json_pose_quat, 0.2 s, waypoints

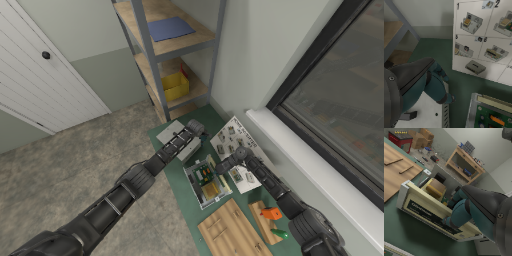R 435 -121 107, -1 9 -100, -60 79 8, 15, tips 13 31 124, 19 60 125, 5 61 124, -10 43 56. L 595 6 160, -36 -15 -92, -93 16 34, 26, tips 15 -18 124, 15 -76 125, 6 -43 74, -10 -40 66. Base. Head 11 59. Camera 227 13 946, 51 10 -86, 20 -98 0
{"right": {"position": [0.435, -0.121, 0.107], "rotation": [0.012, -0.319, 0.947, 0.045], "gripper": 0.015, "thumb": [0.013, 0.031, 0.124], "index": [0.019, 0.060, 0.125], "middle": [0.005, 0.061, 0.124], "ring": [-0.010, 0.043, 0.056]}, "left": {"position": [0.595, 0.006, 0.160], "rotation": [0.188, 0.643, -0.739, -0.066], "gripper": 0.026, "thumb": [0.015, -0.018, 0.124], "index": [0.015, -0.076, 0.125], "middle": [0.006, -0.043, 0.074], "ring": [-0.010, -0.040, 0.066]}, "base": [0.000, 0.000, 0.000], "head": [0.199, 1.028]}

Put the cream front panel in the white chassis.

{"right": {"position": [0.435, -0.121, 0.102], "gripper": 0.001, "thumb": [0.017, 0.070, 0.104], "index": [0.020, 0.039, 0.115], "middle": [0.005, 0.044, 0.116], "ring": [-0.010, 0.042, 0.056]}, "left": {"index": [0.015, -0.075, 0.125], "middle": [0.006, -0.043, 0.075], "ring": [-0.010, -0.039, 0.066]}, "head": [0.200, 1.028]}
